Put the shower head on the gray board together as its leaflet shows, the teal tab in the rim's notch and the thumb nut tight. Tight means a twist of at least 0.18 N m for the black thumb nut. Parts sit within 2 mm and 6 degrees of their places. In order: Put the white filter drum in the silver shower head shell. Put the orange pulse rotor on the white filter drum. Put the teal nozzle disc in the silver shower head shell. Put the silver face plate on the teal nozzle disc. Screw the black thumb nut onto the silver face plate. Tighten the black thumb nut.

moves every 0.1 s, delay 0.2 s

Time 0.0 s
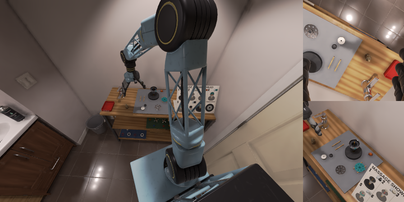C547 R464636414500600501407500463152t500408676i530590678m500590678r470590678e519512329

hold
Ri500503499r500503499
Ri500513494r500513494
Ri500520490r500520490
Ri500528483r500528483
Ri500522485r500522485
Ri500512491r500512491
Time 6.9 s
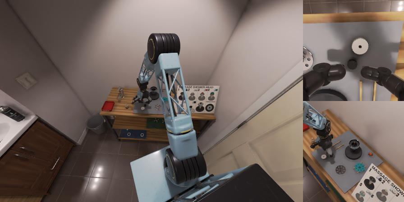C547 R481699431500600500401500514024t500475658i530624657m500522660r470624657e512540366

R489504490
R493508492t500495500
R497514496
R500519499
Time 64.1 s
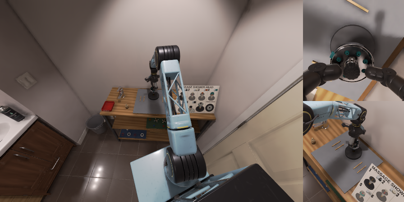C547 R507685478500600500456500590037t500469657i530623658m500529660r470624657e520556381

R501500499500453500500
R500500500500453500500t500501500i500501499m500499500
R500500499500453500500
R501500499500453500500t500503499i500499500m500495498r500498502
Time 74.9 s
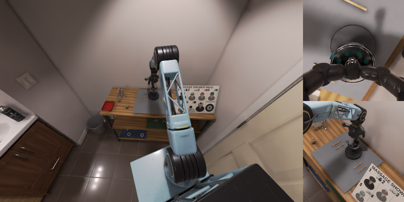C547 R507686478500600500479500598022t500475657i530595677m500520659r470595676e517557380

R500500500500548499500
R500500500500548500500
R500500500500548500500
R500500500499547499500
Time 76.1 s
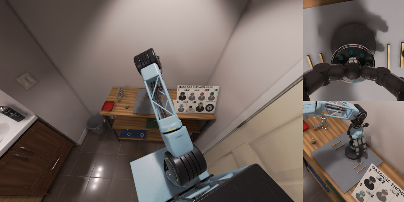C547 R507686478500600500594500466022t500475658i530595677m500520660r470595676e493562377

R500500499500544500500t500499500m500499500
R500500499500530500500t500499500m500501500
R500500500500512499500t500499499
Rt500499499m500501499
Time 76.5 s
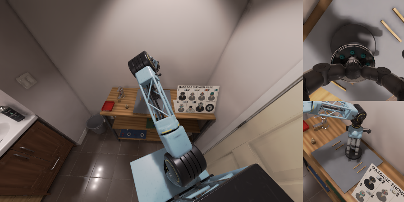C547 R507686478500600500551500414024t500474658i530595677m500521660r470595676e487565376

Rt500496499m500503499
Rt500495500i500512493m500506499r500512494
Rt500496501i500517491m500505500r500517491
Rt500501501i500517490m500501501r500520487
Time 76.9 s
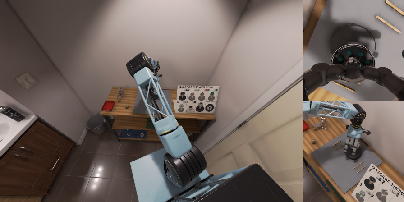C547 R507686478500600500542500409027t500472657i530595677m500523660r470595676e485566376

R500500500500486500500t500499500i500516489m500502500r500515490e502499501
R501499500500467501500t500499500i500512491m500502500r500513490
R501499500500457501500i500511491r500508493
R502498500500455500500r500504496
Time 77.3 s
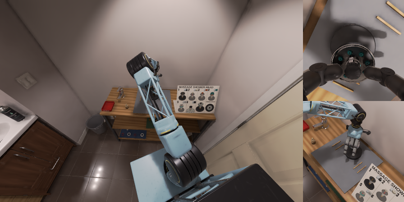C547 R507686478500600500544500410034t500470658i530611667m500527660r470613666e485566376

R500498501500454500500r500503497
R500498501500454500500i500504496
R500498501500454501500
R500499500499455501500r500505496
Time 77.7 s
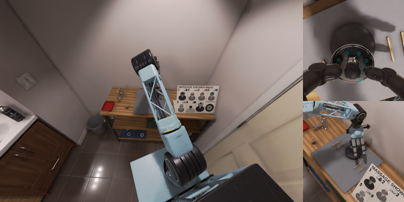C547 R508686478500600500593500462037t500469658i530621660m500529660r470620661e493562377

R500500500500455500500
R500500501500454500500r500503497
R500499500500453501500
R500500501500453501500
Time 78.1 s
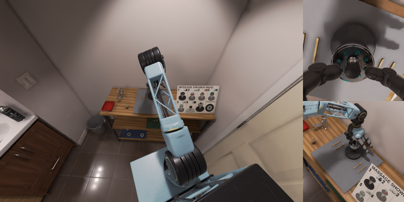C547 R507686478500600500595500530038t500468658i530622660m500529660r470624658e500559378

R499500501500453501500
R499499500500453500500
R500499500500453500500
R500499500500453500500
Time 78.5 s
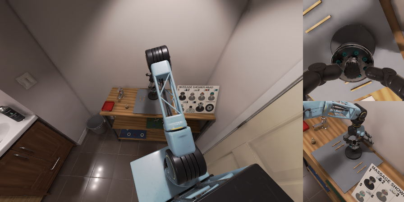C547 R507685478500600500560500580038t500468658i530622660m500529660r470625657e508558379

R499500500500452501500
R499500500499452501500
R500500500500453500500
R500500500500453500500
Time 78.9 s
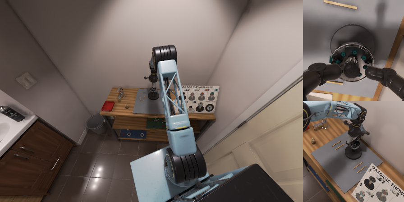C547 R507685478500600500483500599038t500468658i530622660m500529660r470625657e517556380

R499500499500453501500
R499500499500453501500
R500500499500452500500
R500499499500452500500t500503500i500503497m500497500
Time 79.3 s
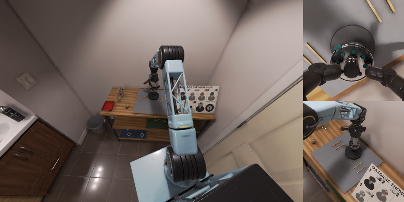C547 R507685478500600500422500563038t500468658i530622660m500529660r470625657e525557381

R500500499500453500500t500502499i500502498m500497499r500499501
R501500499500453501500t500501500i500503497m500499500r500500501
R500500499500453501500t500501500m500498500
R501500499500454500500t500505498i500501499m500492497r500496504
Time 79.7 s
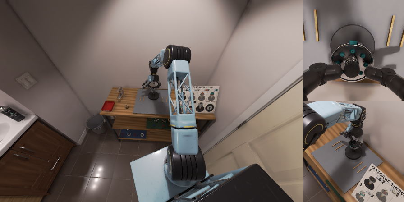C547 R507685478500600500400500496034t500470658i530621660m500528660r470625657e533557382

R500501499500455500500t500501500i500504496m500499500r500499500
R500500500500455500500t500502500i500504497m500498500r500500499
R501500500500455500500t500500501m500500502r500503497
R501500500500455501500t500504501i500504496m500496501
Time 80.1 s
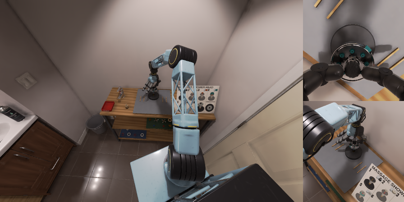C547 R507685478500600500427500432027t500472657i530620661m500523658r470622659e541559383

R500500499500456501500
R501500500500470500500t500505500m500496500
Rt500501499m500497499r500499501
R499500500500514500500t500506497i500495504m500489495r500495505
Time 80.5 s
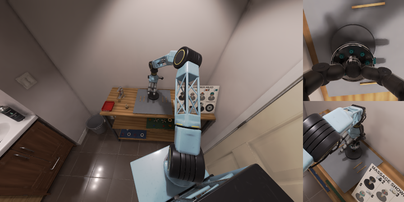C547 R507685478500600500486500401025t500474658i530624657m500522660r470625656e549562384

R499501500500534500500t500510494i500493506m500482490r500493506
R498500500500544500500t500512494i500492506m500479488r500493506
R499500500500546500500t500513494i500492506m500479489r500492506
R499500500500546500500i500492506r500492506
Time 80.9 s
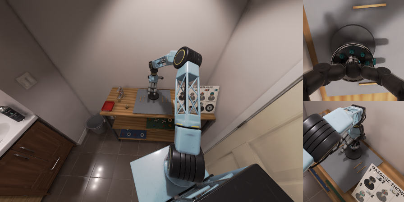C547 R507685478500600500473500404022t500476657i530621660m500521660r470622660e547562384

R499500501499546500500t500512495i500492505m500481491r500492506
R499501501499546500500i500492505m500482491r500492505
R499501501500546499500t500511495i500492505r500492505
R499501501500547499500t500510495i500492505m500484492r500492505
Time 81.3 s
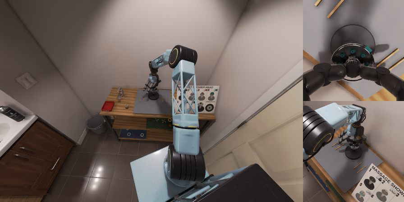C547 R507685478500600500417500444020t500476657i530611667m500520659r470612667e540559383

R499501501500548500500i500492504m500485493r500492505
R500501501500548500500t500509496i500491504
R499501501500547499500i500493504m500486494r500497501
R499501501500547499500r500499500
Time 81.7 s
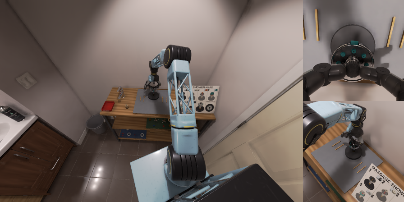C547 R507685478500600500401500512020t500476657i530602673m500519659r470603673e531557382

R500501501500548500500t500509496m500487494r500499500
R500502501500548500500m500488494r500497501
R500502501500548500500t500508496r500496501
R500501501500547499500r500496501
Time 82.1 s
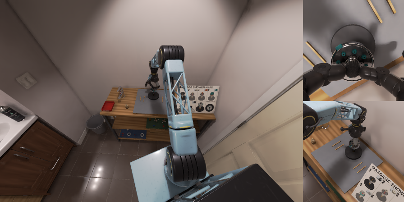C547 R507685478500600500433500574020t500475658i530595676m500519659r470599674e523556381

R500501500500547499500r500498501
R500502500500548500500t500511495i500500499m500485493
R500502500500548500500t500513494m500481490r500501500
R500501500500548500500t500514493
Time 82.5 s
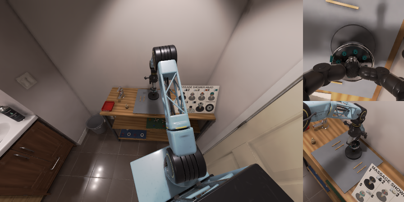C547 R507685478500600500498500600020t500475657i530595677m500519659r470595676e515556380

R500501500500548499500m500479489
R500501500500547499500t500514493r500499500
R500502500500547499500
R500502499500547500500
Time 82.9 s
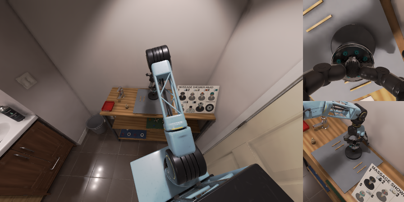C547 R507685478500600500565500576020t500476657i530595676m500519659r470595676e507558379

R500503499500546500500
R500503499500546499500
R500503499499546499500
R500503499499546499500
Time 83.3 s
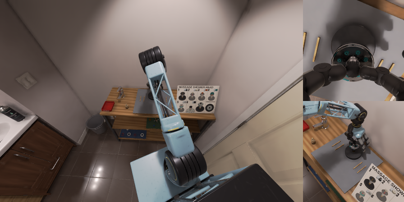C547 R507685478499600500599501516020t500476657i530595676m500519660r470594676e499559377

R500503499500546499500e479511497
R499504498500546499500
R499505498500547500500
R498505498499545500500
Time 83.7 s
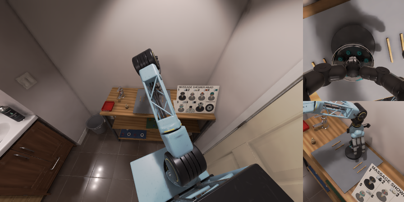C547 R507684478500600500586500450019t500477657i530595676m500519660r470594676e491562376

R498505498499529500500
R499505499500511499500
hold
hold
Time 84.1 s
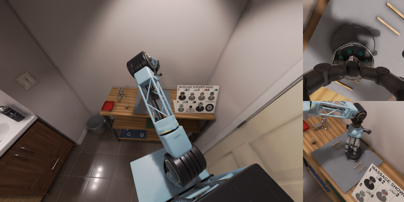C547 R507684478500600500544500410020t500476657i530595676m500520660r470594676e486565376

R499504499499500500500t500511495m500482491
R499502499t500504498m500493497
Rt500499500m500499500
R499501499m500501500
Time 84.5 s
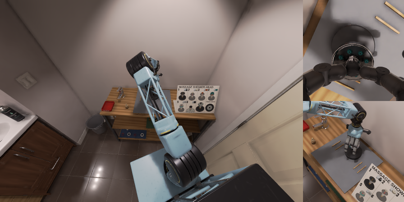C547 R507684478500600501542500409020t500476657i530595676m500519660r470594676e485565375

R499500500t500499500
R499500500t500498500m500502500
Rt500497500i500502499m500504500r500502499
Rt500494500i500510495m500508500r500510495
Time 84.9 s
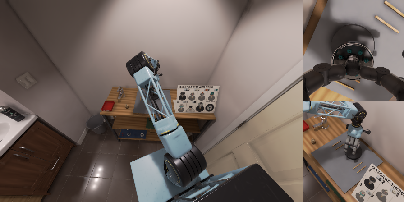C547 R507684478500600500542500409021t500476657i530595676m500520660r470594676e485565375

Ri500519490r500520489
Ri500518490r500520488
Rt500498501i500515490r500515490
R500498500i500512491r500511492
